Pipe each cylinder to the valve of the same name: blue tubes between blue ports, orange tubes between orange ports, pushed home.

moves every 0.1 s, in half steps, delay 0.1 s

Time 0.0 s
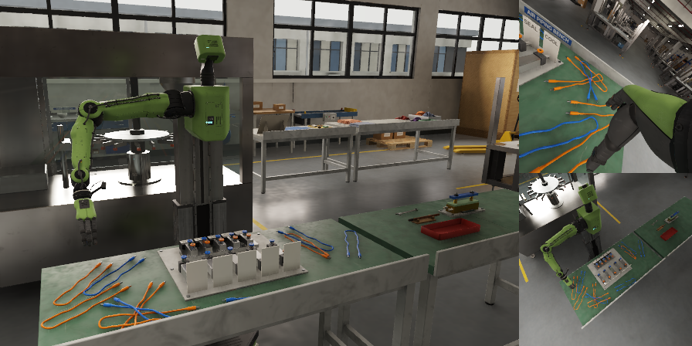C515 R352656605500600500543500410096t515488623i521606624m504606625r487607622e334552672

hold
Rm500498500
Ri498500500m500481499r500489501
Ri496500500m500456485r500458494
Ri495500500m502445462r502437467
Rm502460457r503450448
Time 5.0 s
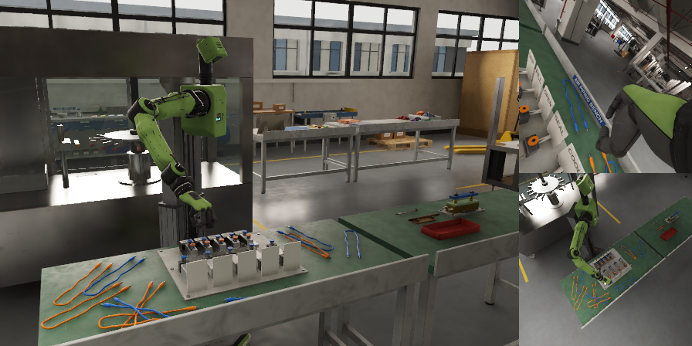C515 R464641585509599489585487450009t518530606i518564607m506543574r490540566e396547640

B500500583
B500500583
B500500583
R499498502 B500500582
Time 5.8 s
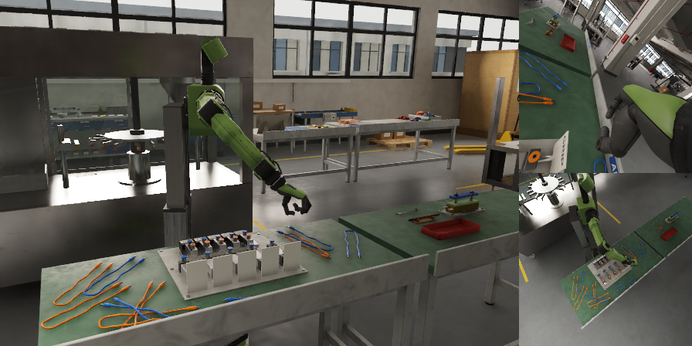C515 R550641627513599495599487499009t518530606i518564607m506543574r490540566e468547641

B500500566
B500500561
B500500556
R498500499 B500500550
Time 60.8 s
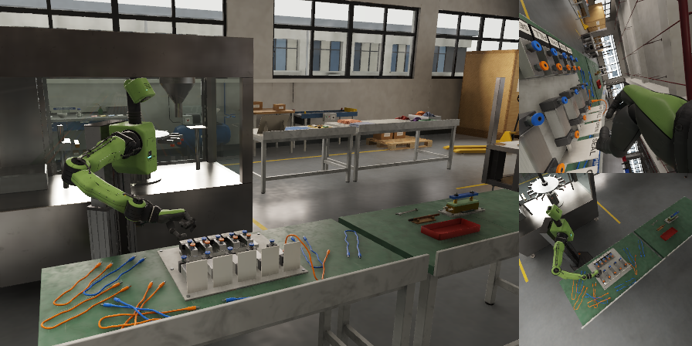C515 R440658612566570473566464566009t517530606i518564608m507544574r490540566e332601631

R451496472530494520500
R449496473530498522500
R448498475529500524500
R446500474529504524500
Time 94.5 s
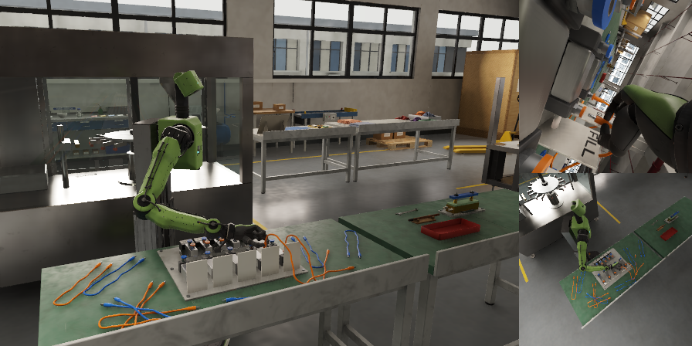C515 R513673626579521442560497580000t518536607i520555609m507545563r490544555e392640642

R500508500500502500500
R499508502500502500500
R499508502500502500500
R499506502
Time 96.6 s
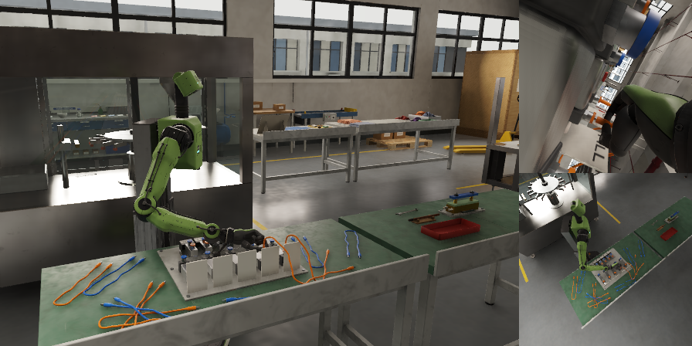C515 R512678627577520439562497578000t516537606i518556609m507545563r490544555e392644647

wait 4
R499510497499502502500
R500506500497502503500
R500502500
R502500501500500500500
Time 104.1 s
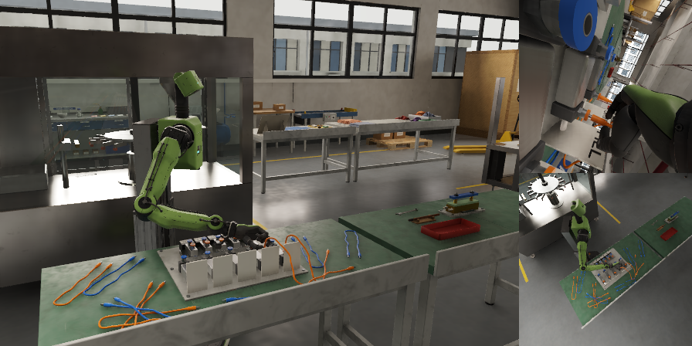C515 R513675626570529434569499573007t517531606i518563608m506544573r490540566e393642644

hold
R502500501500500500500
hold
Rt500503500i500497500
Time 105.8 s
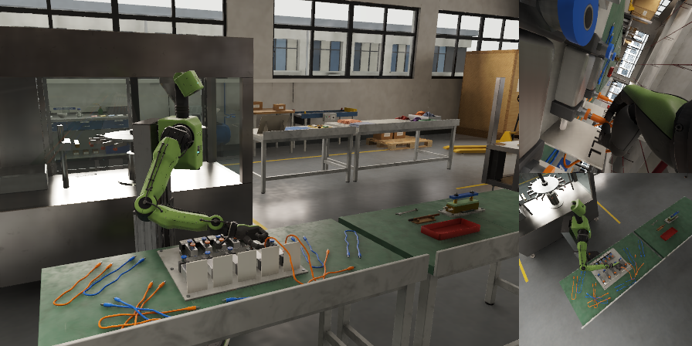C515 R513675626570528434569499573000t517537606i519554607m506544569r490540561e393642644

Rm500500497
Rm500500497r500501497
hold
Rt503520488i504481487m500500497
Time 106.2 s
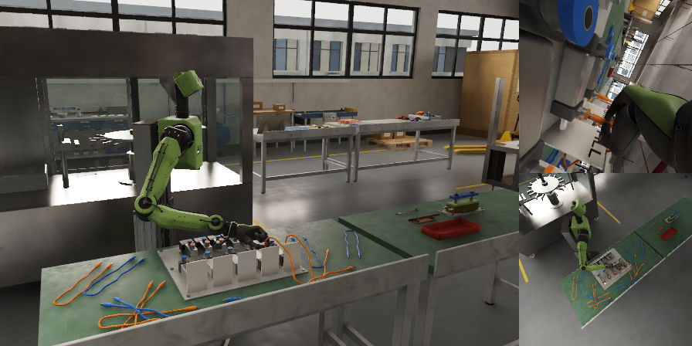C515 R513675626570528434569499573000t517537606i519554608m506544565r490541558e393642644

Rt503522485i505479484m500501498r500501499
Rt504524483i506478482
R497504501500498500500t504525482i506476481m500501499r500501499
R496508500t505528479i507475478r500501499
R494512499t505529477i507474476
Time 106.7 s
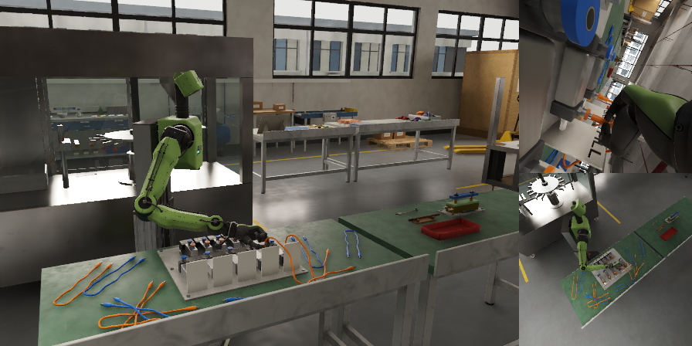C515 R513675626571528435568499573000t517537607i519554608m507545563r490542556e393642644

R492516499i507473475
R493520497
R492524494
R492526492
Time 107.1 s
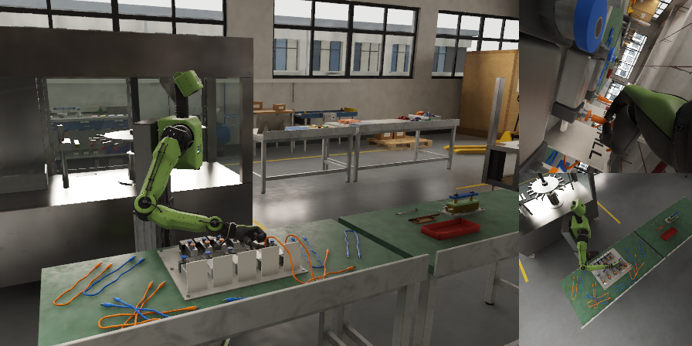C515 R513676627571527435567498574000t515539607i519555609m507545563r490543556e392642645

hold
R492524492
hold
hold
hold
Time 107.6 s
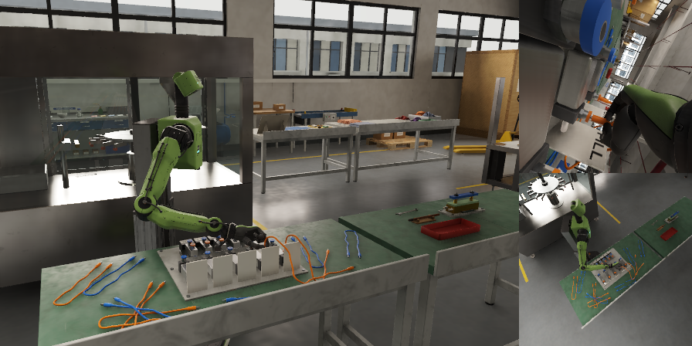C515 R512676627572527436567498574000t515539606i519555609m507545563r490543556e392642645

R491526490
R489530486
R487532485500500504500
hold
hold
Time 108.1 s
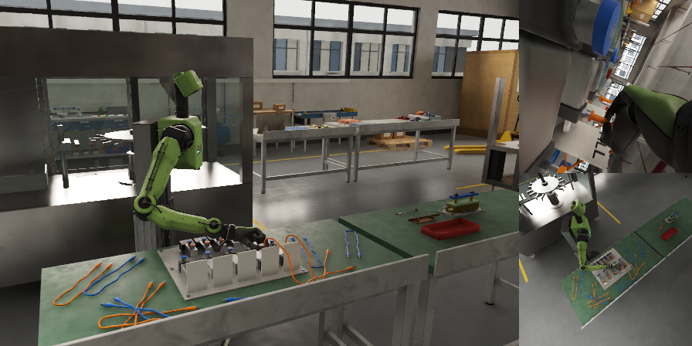C515 R512677626572527436567498575000t515540606i518556609m507545563r490543556e392642645

hold
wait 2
R489520491506494496500
R489514491511488490500
R490508493508490492500
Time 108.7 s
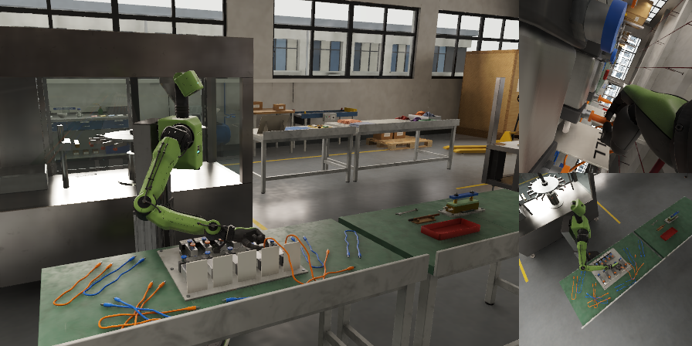C515 R512677626575527440564493577000t515540606i518557609m507545563r490543556e392642644

R493504497
R495504498
R496502498
hold
hold
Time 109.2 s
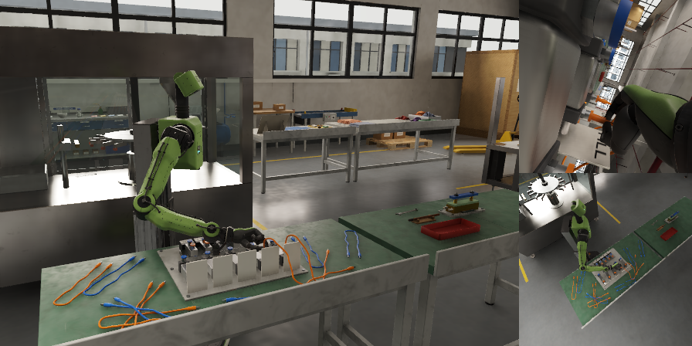C515 R512677626578526443561490578000t516540606i518556609m507545563r490543556e392641643

hold
hold
hold
R498500499
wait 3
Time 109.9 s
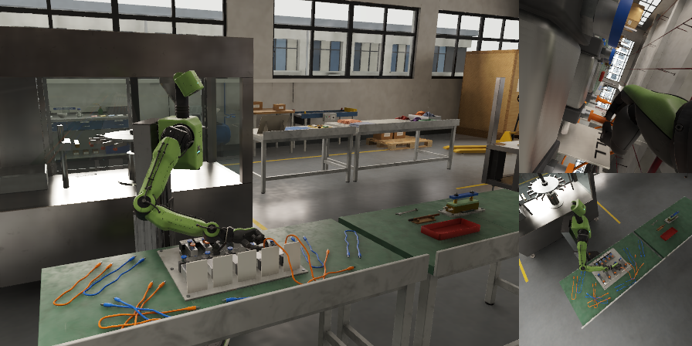C515 R512677626577526442562490578000t516540606i518556609m507545563r490543556e392641644

R500500500500500500500
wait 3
Rt506526478i507471476
Rt504518485i505479484m500499503r500499503
Rt502501496i501496495m500499506r500499505
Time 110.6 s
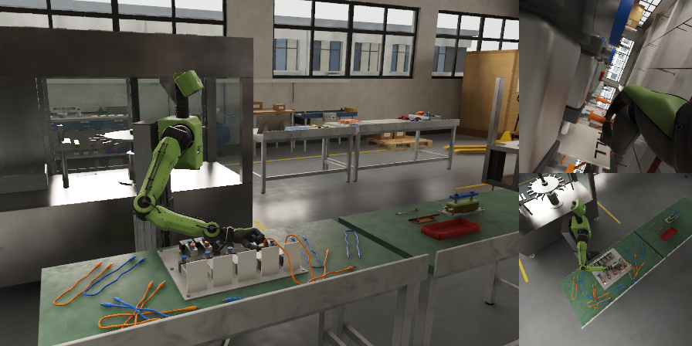C515 R512677626577526442562490578000t516540606i518556609m507545563r490543556e392641644

Rt501490501i499508499m500499510r500496507
Rt502488502i499510500r500498507
Rt501488503i499510501m500500505r500499505
Rt500496500i499504501r500501503
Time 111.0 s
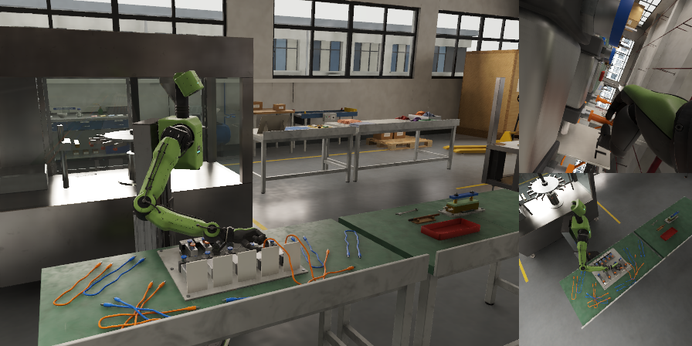C515 R512677626577526442562490578005t517532607i518562607m507543572r490539563e392641644

Rm500500501
R499496502t500502499i500499500
R492482503500494504500t500501499
R488468503499488508500
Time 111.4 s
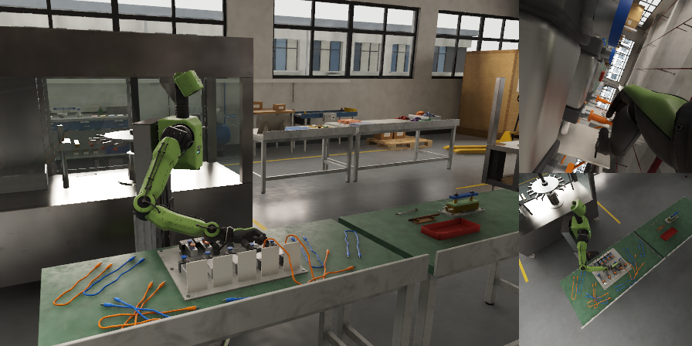C515 R512676626578526443561490578012t518528607i517566608m507543574r490540566e392640643

R485458504491482509500
R487458505485476509500
R490462509484470506500
R491466511488468503500
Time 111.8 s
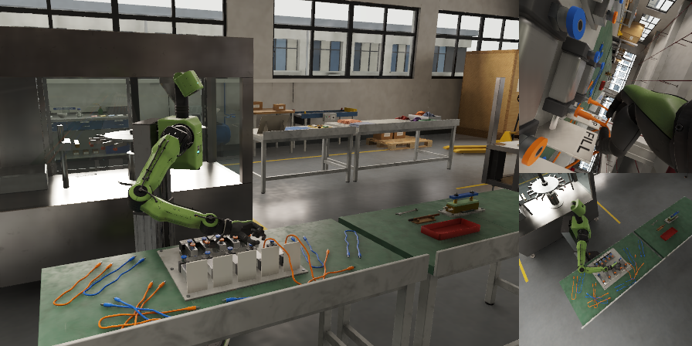C515 R509668627583529452551499586011t518529606i517566608m507543574r490540566e390626633

R488472512492466503500
R484474511495464502500
R484474511496464500500
R484474512497466501500
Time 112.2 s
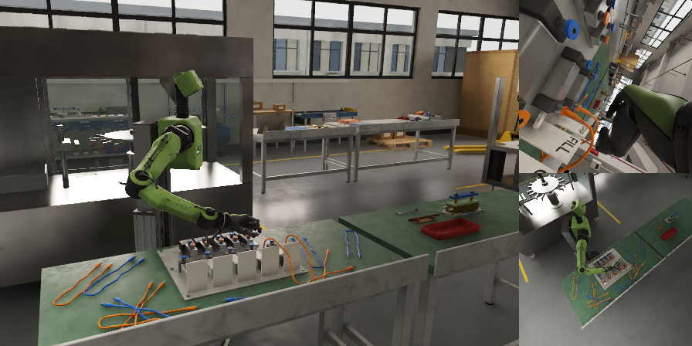C515 R507662630592528472527506596011t518529606i517566608m507543574r490540566e393610624

R484474511500468500500
R487474510503472499500
R489480506503480499500
R491484505503488499500
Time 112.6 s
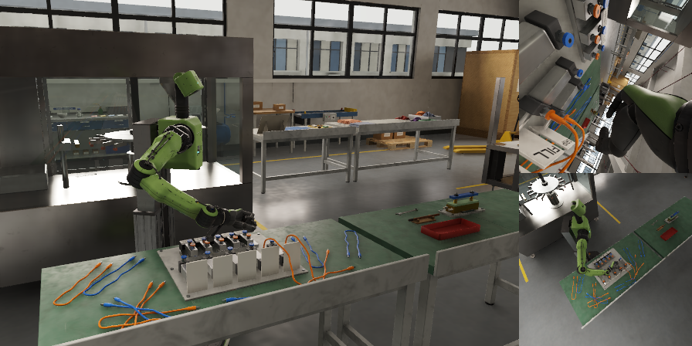C515 R503656634596528497501506600011t518529606i517566608m507543574r490540566e398600620

R495490502501494498500
hold
hold
R502502501
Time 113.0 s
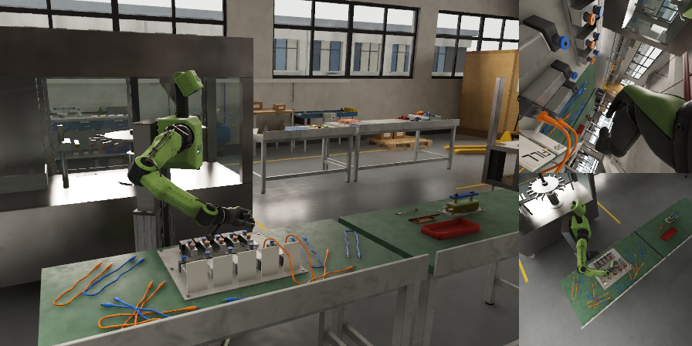C515 R502654634596527501497505600011t518529606i517566608m507543574r490540566e398599620

hold
hold
R500492500
R500480500e500480500
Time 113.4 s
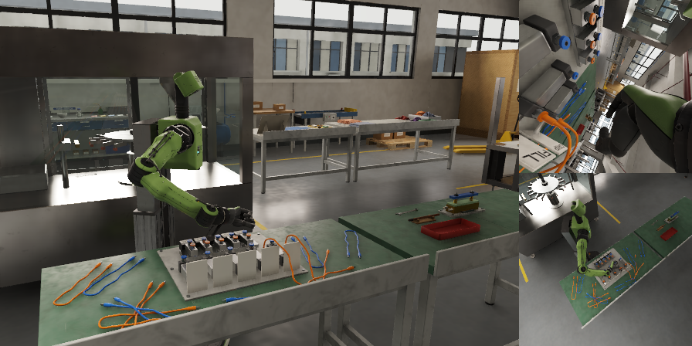C515 R502654634596527501497505600011t518529606i517566608m507543574r490540566e398599620

R499466502e500466500
R499454502e501456498
R499446502e503452499
R499446502e503452499
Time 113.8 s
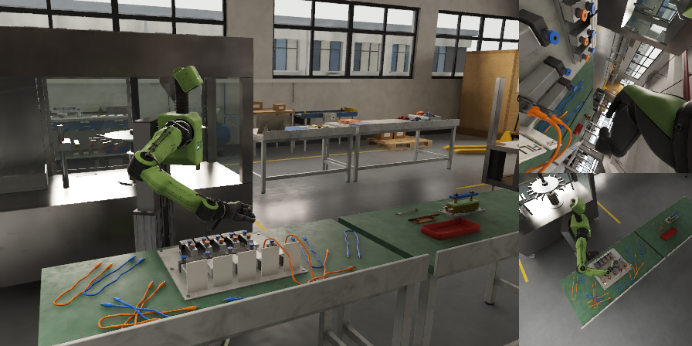C515 R503647634596527501497505600011t518529606i517566608m507543574r490540566e398592620

R497450501e503454499
R496460500e497458501
R496474500e497470503
hold
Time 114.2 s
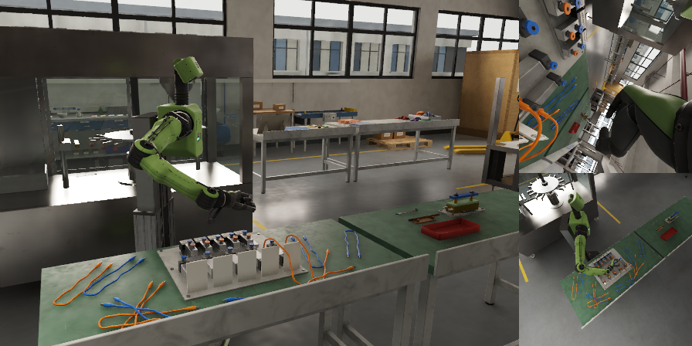C515 R503637634596527502497505600011t518529606i517566608m507543574r490540566e398582620

hold
hold
hold
hold
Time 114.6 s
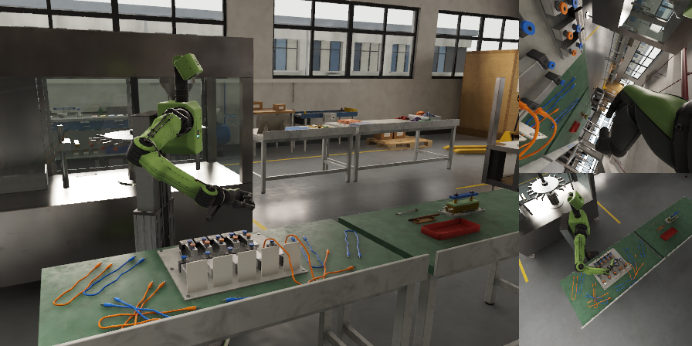C515 R502636634596527501497505600011t518529606i517566608m507543574r490540566e398580620

B501500498
B505500491
B511500479
R503502499 B517499466
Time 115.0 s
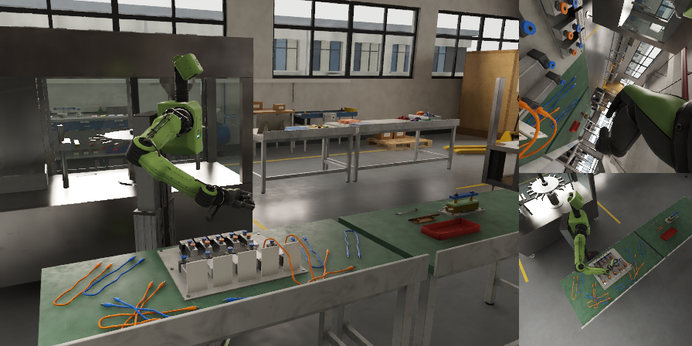C515 R502635633596527500498505600011t518529606i517566608m507543574r490540566e397580620

R503502497 B523499454
B528499446
B532498438
R501502498 B535498431
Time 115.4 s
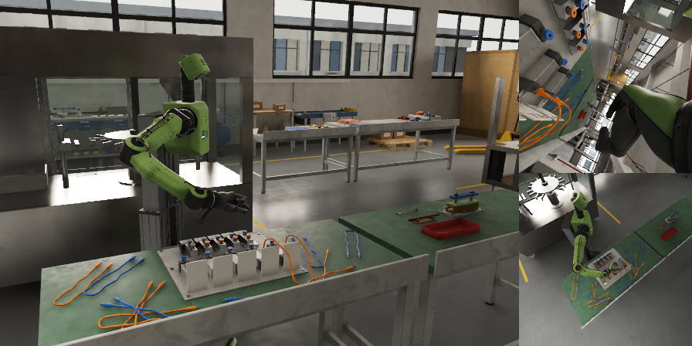C515 R495636619596527488511505599011t518529606i517566608m507543574r490540566e390580620

B537497427
B538497425
B539497425
B538497429
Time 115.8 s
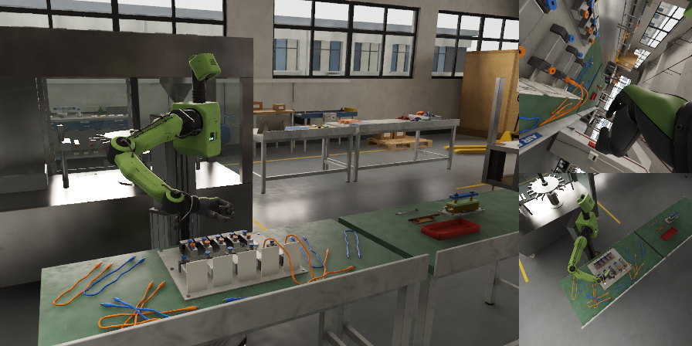C515 R480636597590527466533505594011t518529606i517566608m507543574r490540566e377580621

B536498431
B532498438
B528498444
R499498502 B523499454
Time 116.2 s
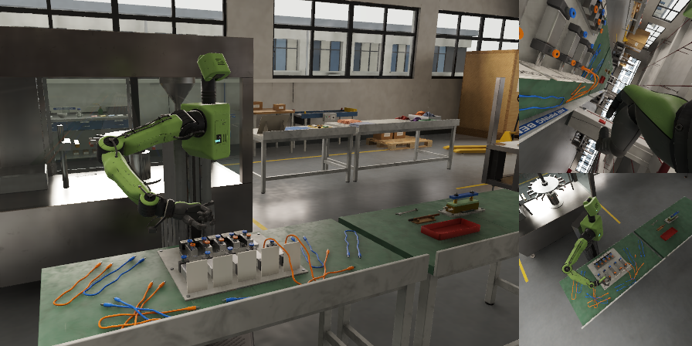C515 R462636579581527448552505585011t518529606i517566608m507543574r490540566e367580625

B518499466
B512499477
R504498502 B506499488
R503498503
